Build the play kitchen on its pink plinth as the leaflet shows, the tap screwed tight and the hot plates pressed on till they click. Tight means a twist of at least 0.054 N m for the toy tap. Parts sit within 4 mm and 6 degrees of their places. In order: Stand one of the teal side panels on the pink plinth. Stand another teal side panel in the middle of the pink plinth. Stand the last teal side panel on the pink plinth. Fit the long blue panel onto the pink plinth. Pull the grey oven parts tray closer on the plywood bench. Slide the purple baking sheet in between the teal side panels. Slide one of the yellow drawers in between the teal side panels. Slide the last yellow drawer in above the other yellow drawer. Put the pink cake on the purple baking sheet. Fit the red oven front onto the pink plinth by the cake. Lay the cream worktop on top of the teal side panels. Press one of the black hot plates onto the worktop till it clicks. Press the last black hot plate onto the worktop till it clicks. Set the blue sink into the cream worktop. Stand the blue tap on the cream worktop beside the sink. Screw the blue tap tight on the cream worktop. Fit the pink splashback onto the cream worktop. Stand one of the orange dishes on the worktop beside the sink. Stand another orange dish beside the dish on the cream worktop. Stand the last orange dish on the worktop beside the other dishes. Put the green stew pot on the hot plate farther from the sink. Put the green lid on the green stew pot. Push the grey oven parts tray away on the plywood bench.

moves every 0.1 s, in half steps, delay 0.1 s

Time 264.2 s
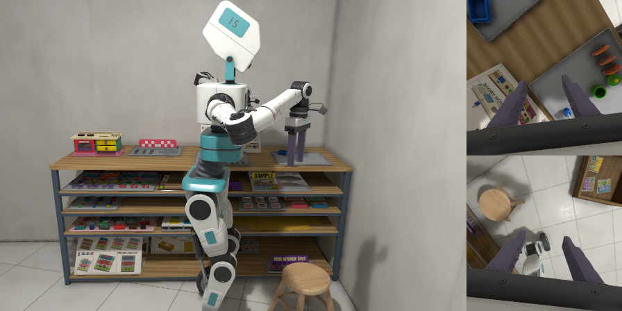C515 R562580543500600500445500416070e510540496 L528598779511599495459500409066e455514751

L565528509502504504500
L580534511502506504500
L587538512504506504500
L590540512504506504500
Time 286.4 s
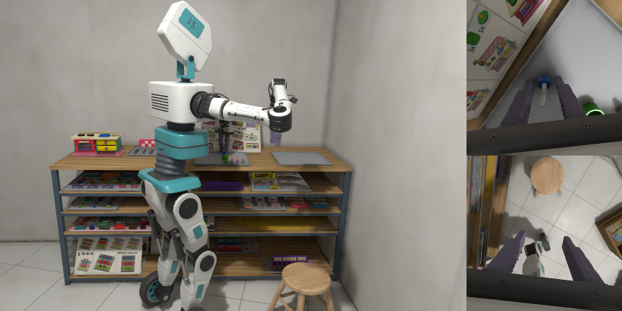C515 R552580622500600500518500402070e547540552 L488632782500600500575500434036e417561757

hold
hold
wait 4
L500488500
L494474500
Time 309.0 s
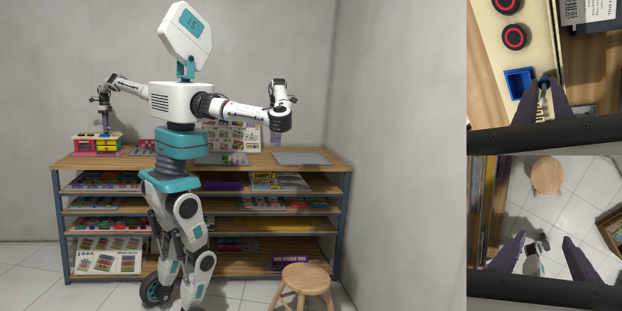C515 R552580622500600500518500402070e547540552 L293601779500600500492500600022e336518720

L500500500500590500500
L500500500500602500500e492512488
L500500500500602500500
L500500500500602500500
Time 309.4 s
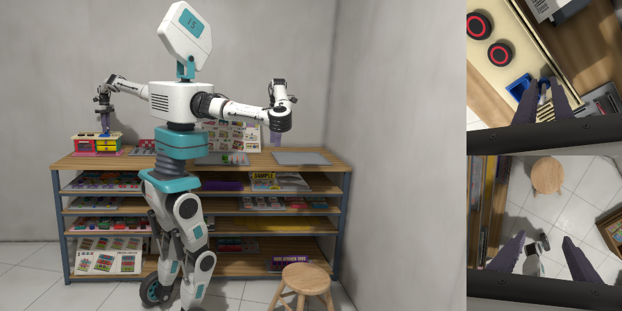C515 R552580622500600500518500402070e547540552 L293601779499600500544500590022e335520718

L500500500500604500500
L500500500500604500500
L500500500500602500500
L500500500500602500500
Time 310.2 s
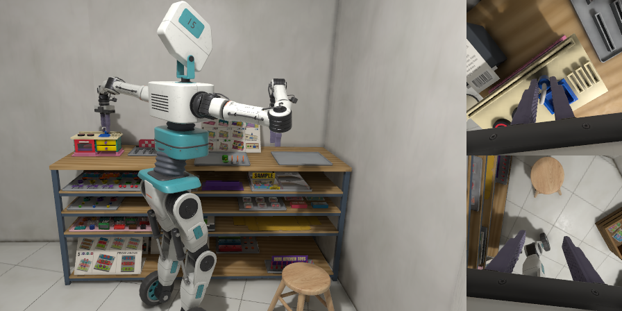C515 R552580622500600500518500402070e547540552 L293601779500600500589500455022e334523717

L500500500500604500500
L500500500499604499500
L501498499499602499500
L501498499500602500500
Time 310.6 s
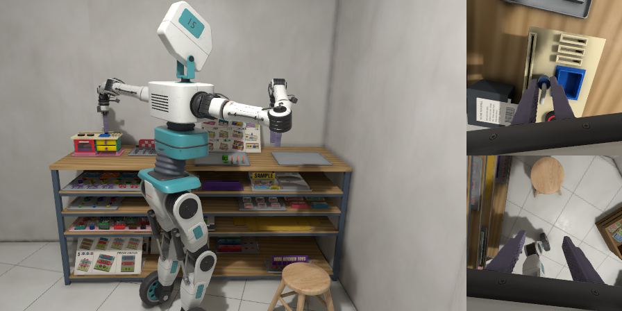C515 R552580622500600500518500402070e547540552 L293601779500600501531500405022e334525716

L500500500500604500500
L500498500500604500500
L501498501500596500540e497514503
L500500500500560500540
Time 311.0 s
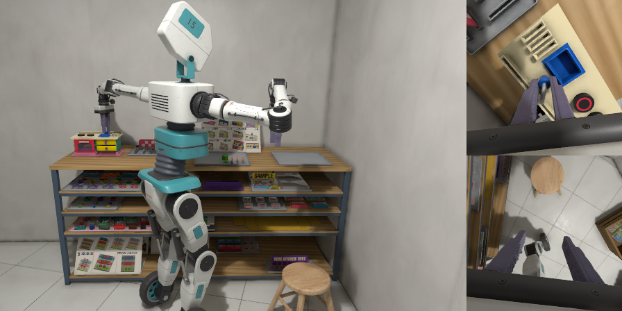C515 R552580622500600500518500402070e547540552 L293601779500600501454501411022e333526716

L500500500500520500540
L501498499499502501540
L501498499500500500540
L500500500500500500529
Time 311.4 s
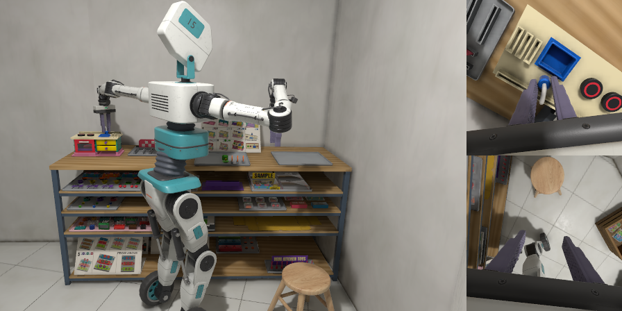C515 R552580622500600500518500402070e547540552 L293601779500600500432500427037e333527716

hold
hold
L499500499500496500500
L499496499500484500500
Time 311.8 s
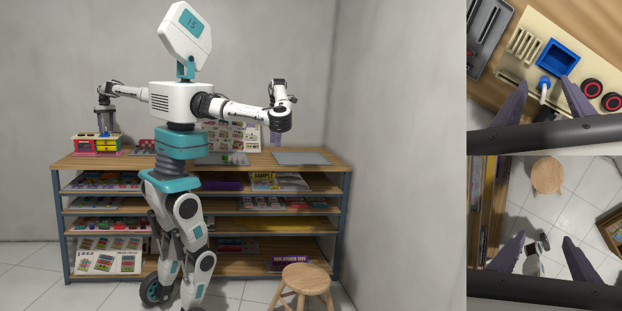C515 R552580622500600500518500402070e547540552 L293601779500600500432500427062e333527716

L500492500500466500500
L500494500500436500500
L500498500500410500500
L500500500500398500500
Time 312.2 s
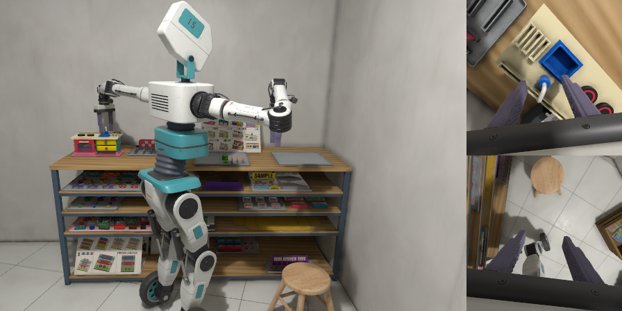C515 R552580622500600500518500402070e547540552 L293600779500600500455500411066e333526716

L500500500500396500500
L500500500500396500500
L501500501501398501500
L500500500501398501500
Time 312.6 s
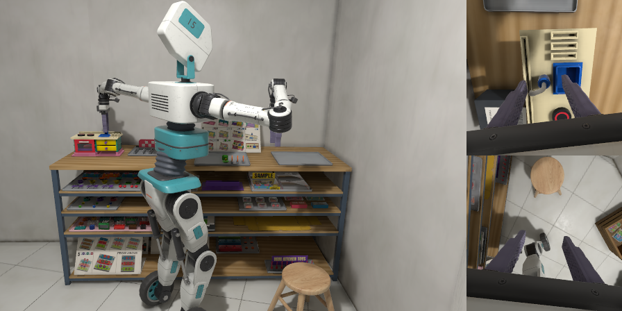C515 R552580622500600500518500402070e547540552 L293600779500600500532500405066e334524716

L499500499500396500500e501498499
L500500500500396500500
L501500501500396500500
L500500500500396500500
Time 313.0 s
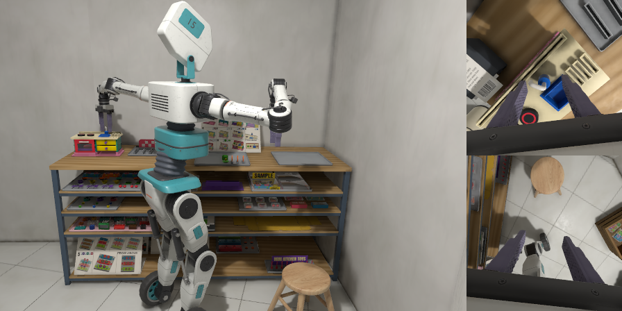C515 R552580622500600500518500402070e547540552 L293600779500600500590500456066e334523716

L500500500501396501500
L500500500501398501500
L499500499500398500500
L500500500500396500500e503496506
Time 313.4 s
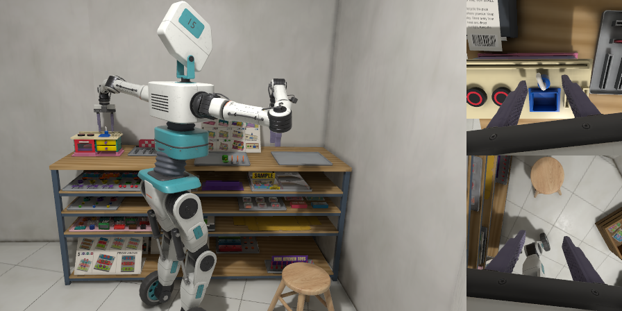C515 R552580622500600500518500402070e547540552 L293600779499600500594501534066e335521717

L501500501500396500500
L500500500500396500500
L500500500500396500500
L500502500500398500500
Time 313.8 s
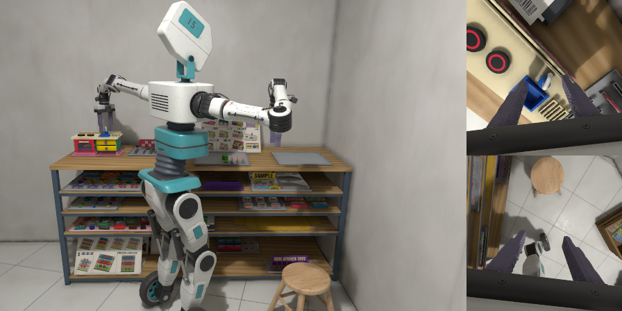C515 R552580622500600500518500402070e547540552 L293600779500600500541500591066e336519718

L500502500500398500500e503496503
L500500500499396501500
L500500500499396501500
L500502500500396500500
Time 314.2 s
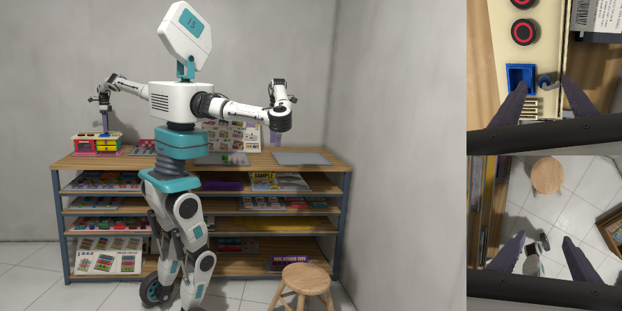C515 R552580622500600500518500402070e547540552 L293600779500600499464501593066e337518720

L500502500500396500500
L500502500500398500500
L500502500500398500460e506494503
L501502499500396500460
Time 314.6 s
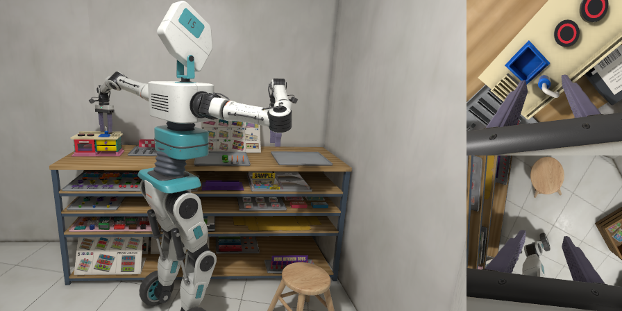C515 R552580622500600500518500402070e547540552 L293601779500600500408501540066e338516722

L501502499499404501460
L500502500499442501500
L501502501500480500500
hold
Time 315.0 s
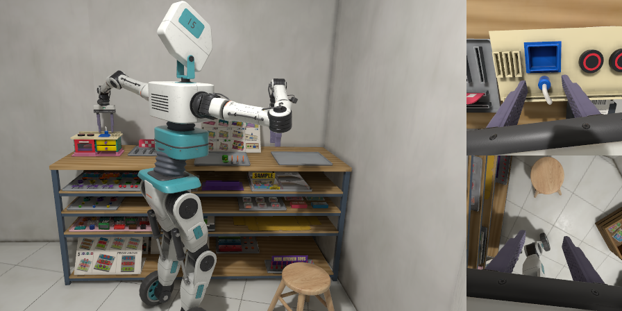C515 R552580622500600500518500402070e547540552 L293601779500600499403500476066e339515723

hold
L500498500500500500460
L500500500500500500460
L499500499500500500474
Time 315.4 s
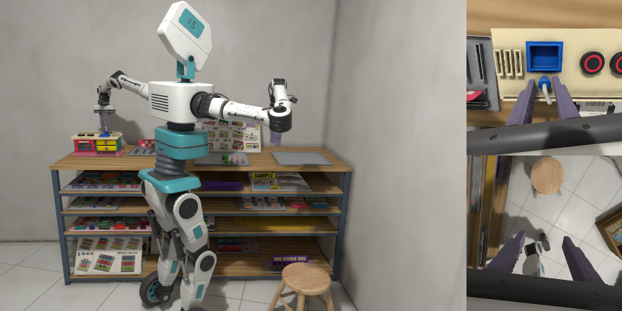C515 R552580622500600500518500402070e547540552 L293601779500600500403500474026e339514723

hold
L500500500
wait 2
L500500500500546500506
L500500500500592500500e488512489
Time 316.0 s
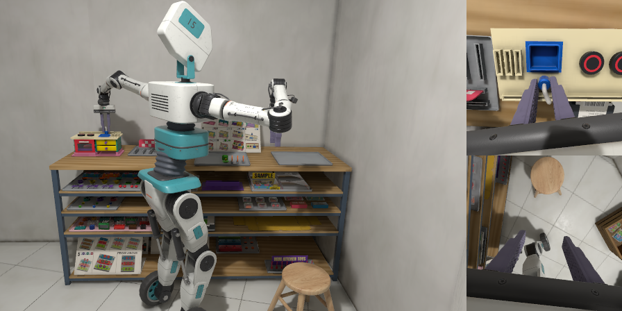C515 R552580622500600500518500402070e547540552 L293601779500600500403500474022e339514723

L500500500500606500500
L500500500501606499500
L500500500500608500500
L500500500500608500500
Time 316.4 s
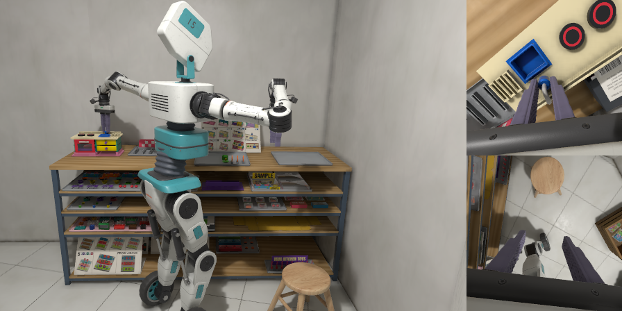C515 R552580622500600500518500402070e547540552 L293601779500600500412500548023e337517721

L500500500499608499500
L500500500500606500500
L500500500500606500500
L501500499499608499500
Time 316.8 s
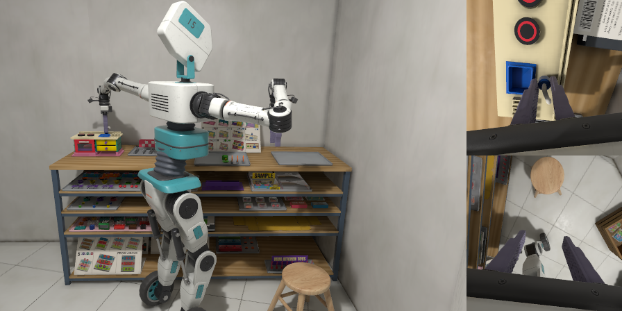C515 R552580622500600500518500402070e547540552 L293601779499600500475500597023e336518719

L500500500499608499500e494516495
L500500500500606500500
L500500500500606500500
L500500500500608500500
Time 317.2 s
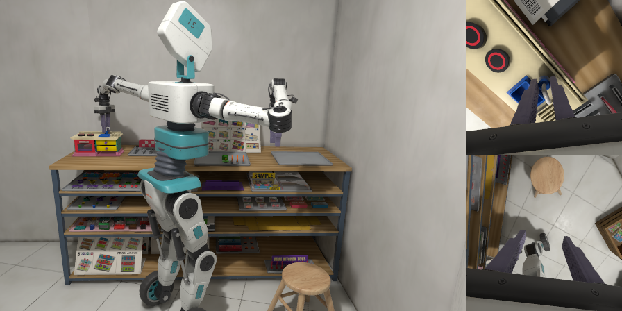C515 R552580622500600500518500402070e547540552 L293601779499600500554500584023e335520718

L500500500500608500500
L500500500500604500500
L500500500500584500500
L500500500500560500500
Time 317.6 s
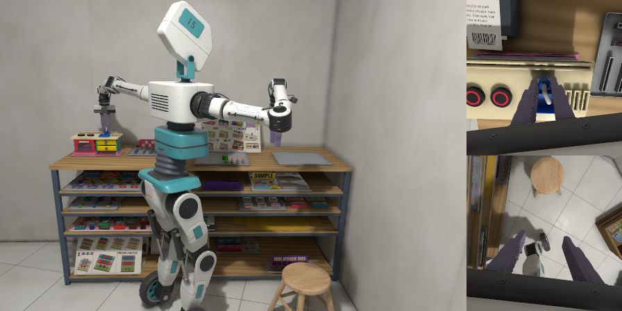C515 R552580622500600500518500402070e547540552 L293602779499600500598501518023e334522717

L500500500500544500500
L500500500500536500500
L500500500500528500500
L500500500500522500506
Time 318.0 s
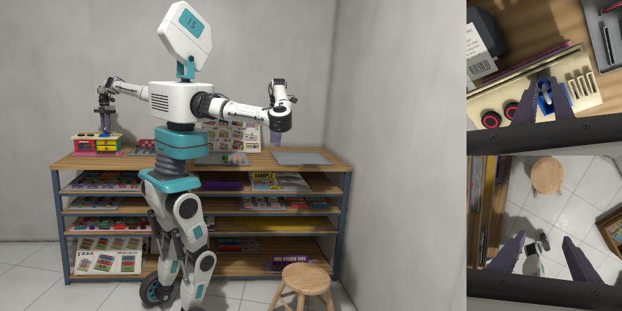C515 R552580622500600500518500402070e547540552 L293602779499600501598501481023e334522716

hold
L500500500500504500500
hold
hold
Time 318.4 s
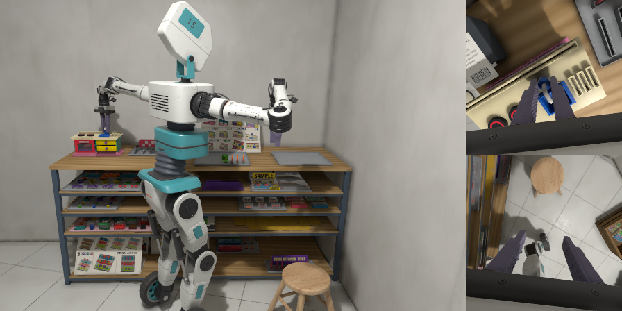C515 R552580622500600500518500402070e547540552 L293602779500600501596501471023e334523716

hold
hold
L500500500500502500517
hold
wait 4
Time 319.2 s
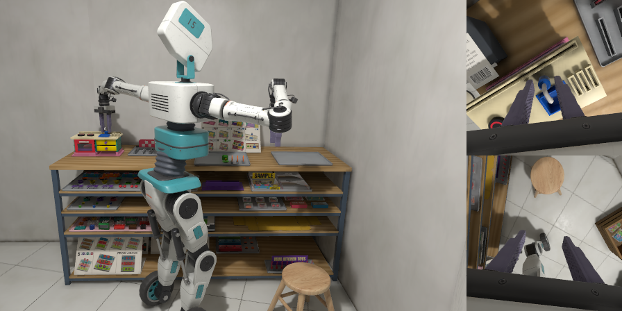C515 R552580622500600500518500402070e547540552 L293602779500600501596501471040e334523716

L500492500
L500482500e499498499
L500462500e500490497
L500438500e503476497
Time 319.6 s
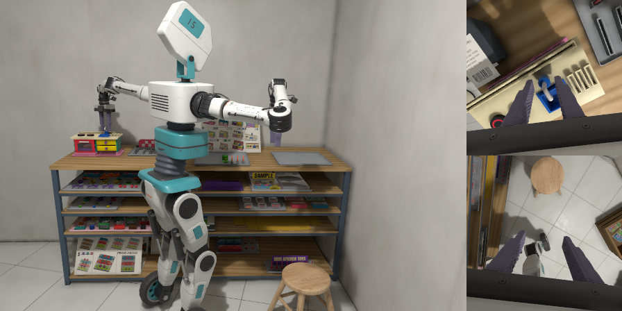C515 R552580622500600500518500402070e547540552 L293599779500600501595501470040e334522716

L513440504500492500496
L536462514501480499500
L552484521504470498500
L557498523504466498500
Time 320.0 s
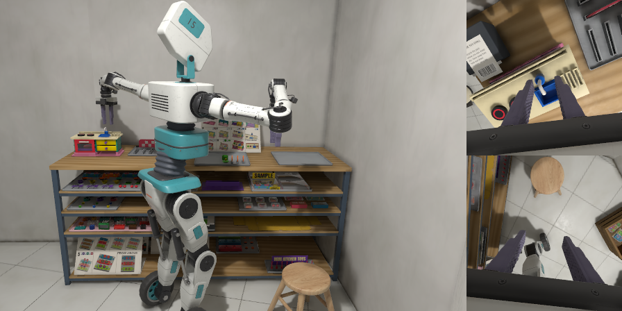C515 R552580622500600500518500402070e547540552 L298588781500600502598501480036e335516715

L559504525504466498500
L558512526504466498500
L555516526506466500500
L555516526506466500500
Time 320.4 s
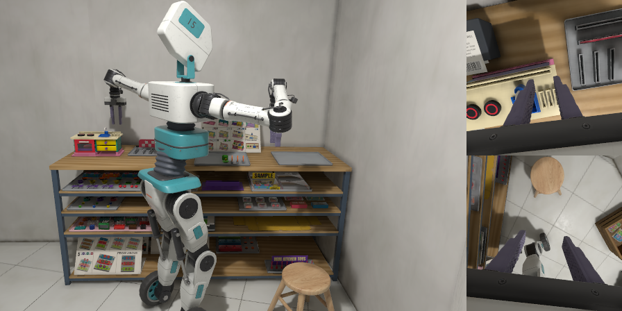C515 R552580622500600500518500402070e547540552 L311590787499600505600501507036e335512713

L555516524506464500500
L553518522504464501500e506496508
L550516522504466501500
L549516524506466500500
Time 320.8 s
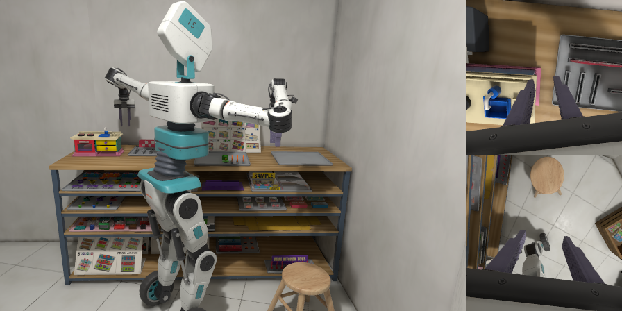C515 R552580622500600500518500402070e547540552 L322593793496600508594501533036e337510715

L546516521504464501500
L547516520504464501500
L549518518504466501500
L547518517504466501500
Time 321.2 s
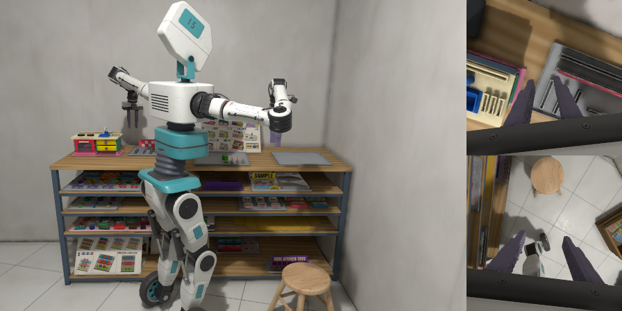C515 R552580622500600500518500402070e547540552 L333597798493599509582501558036e339508719

L544516517503466503500
L546516515503466503500
L544516514504464504500
L543516513504464504500
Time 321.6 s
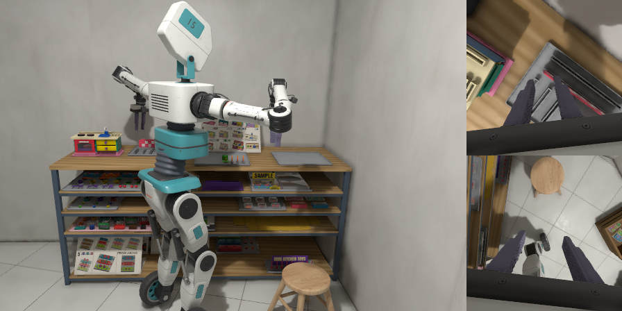C515 R552580622500600500518500402070e547540552 L343601801488599509564501577036e343507725

L543516510503466503500e512514525
L544516508503466503500
L546516507503464503500
L544516505502464504500
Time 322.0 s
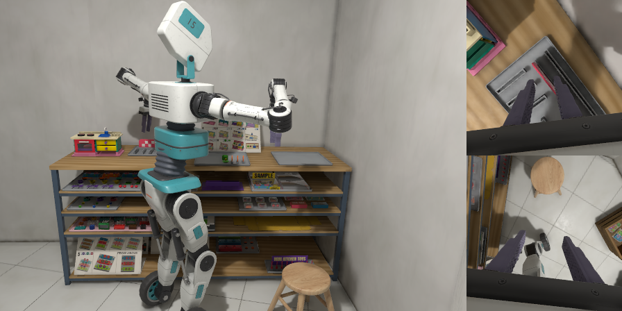C515 R552580622500600500518500402070e547540552 L353604804483598507541500591036e346510731

L544516503502466504500
L545516501502466504500
L547516500502464504500
L547516500502464504500
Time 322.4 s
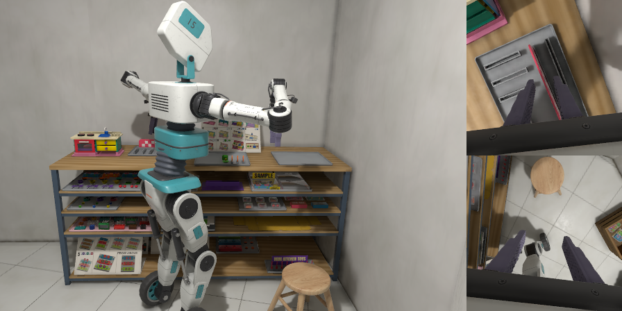C515 R552580622500600500518500402070e547540552 L363608805478598503515500599036e350514737

L542514498502470504500
L531512499500478503500
L518506498500486500500
L507502498500494500500
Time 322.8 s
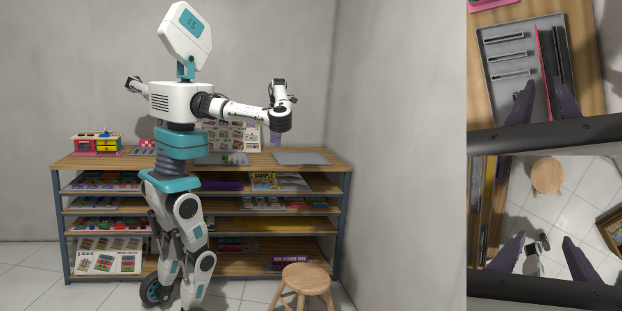C515 R552580622500600500518500402070e547540552 L371611805475597499494500600036e353521742

hold
hold
hold
L500512500
L500524500
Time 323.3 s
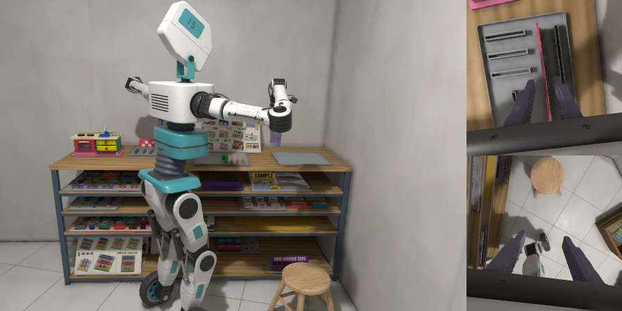C515 R552580622500600500518500402070e547540552 L371611804475597498493500600036e354522743

L500540500500502500500
L500550500
L500544500
L500528500
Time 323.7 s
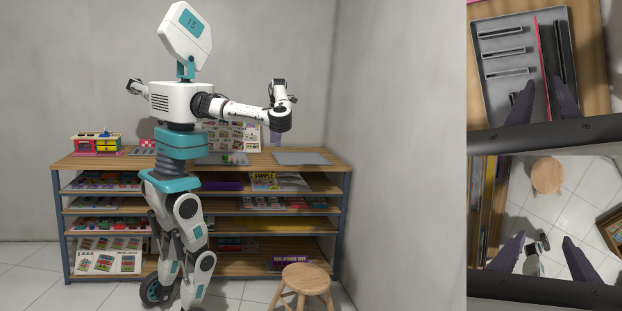C515 R552580622500600500518500402070e547540552 L371619804475597498494500600036e355525744

L500514500
hold
L500500500
L500500500500500500464
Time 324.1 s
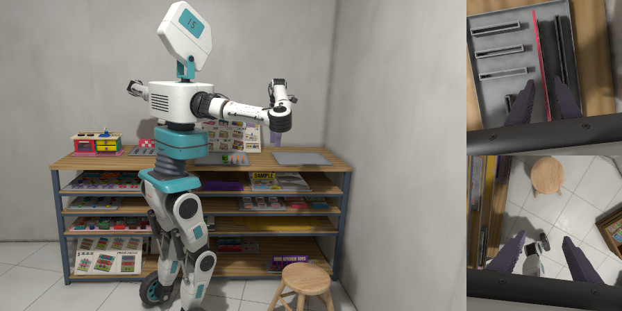C515 R552580622500600500518500402070e547540552 L371623804475597499494500600036e355527745

L500500500
hold
hold
hold
hold
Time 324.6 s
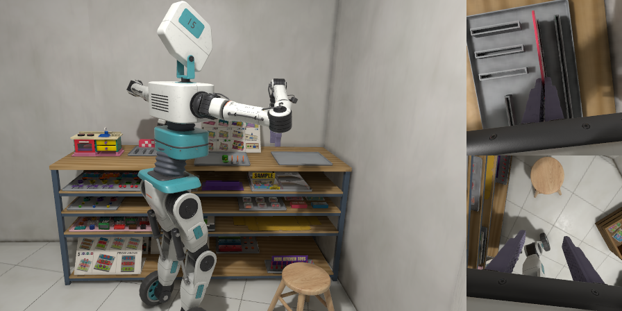C515 R552580622500600500518500402070e547540552 L371623804475597498494500600003e355527745

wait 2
L500488500
L500472500
L496446499
L486428498
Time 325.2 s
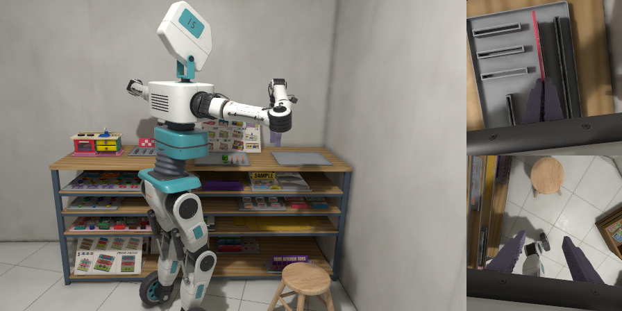C515 R552580622500600500518500402070e547540552 L372620804475597499494500600003e355526745

L463422493
L440422488
L429424488e477450463
L427428487499498501500
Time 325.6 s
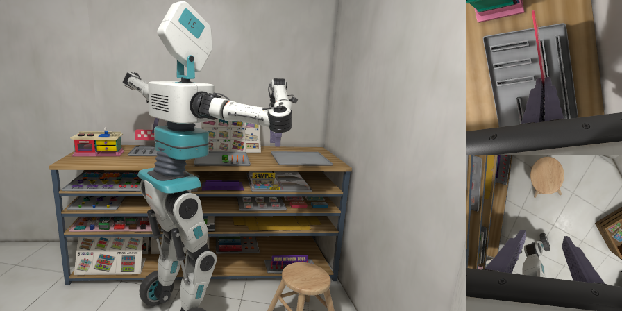C515 R552580622500600500518500402070e547540552 L364603803475597499494499600003e351514738

L425434487
L417442486
L412454483500498500500
L405468482
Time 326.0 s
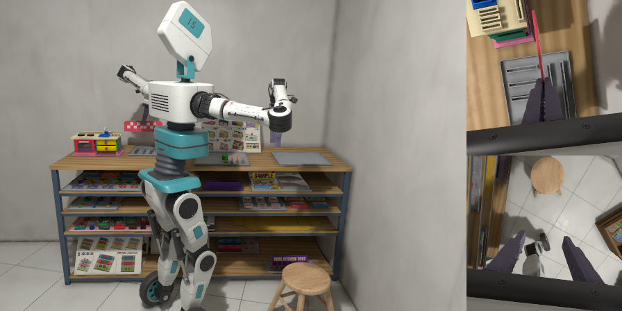C515 R552580622500600500518500402070e547540552 L347589799475597498493500600003e347505729

L402482482
L399490482
L399494482499498501500e484510482
L399496482e484518488
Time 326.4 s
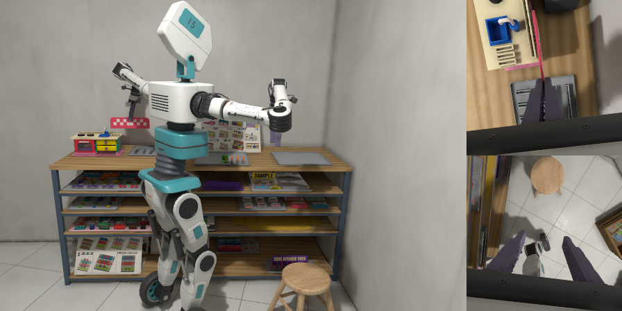C515 R552580622500600500518500402070e547540552 L325584795476597498492500600003e344503723

L399496482
L399496482
L399496482
L402496482501498501500
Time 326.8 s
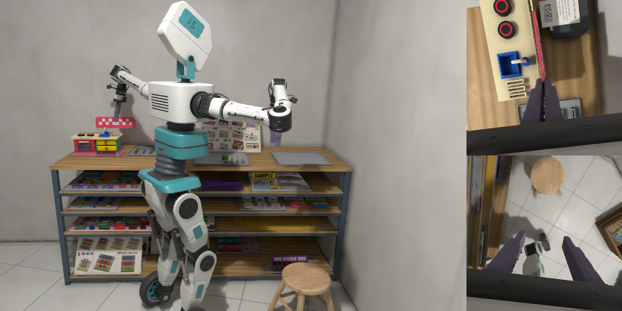C515 R552580622500600500518500402070e547540552 L303583790476597497491501600003e341507721

L407498485
L422500487
L453510492
L483518498
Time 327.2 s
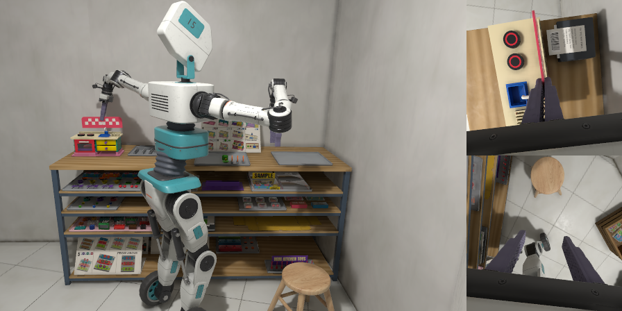C515 R552580622500600500518500402070e547540552 L283583786476597498490500600003e340515725

L496514502
hold
hold
hold
